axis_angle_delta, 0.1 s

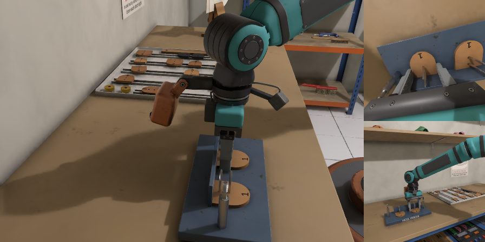R 602 402 834, 0 0 -100, -3 100 0, 59. Camera 589 957 1213, 16 -86 -48, -98 -18 1

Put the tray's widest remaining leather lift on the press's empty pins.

position: 0.0 0.0 0.0; gripper: 7.4
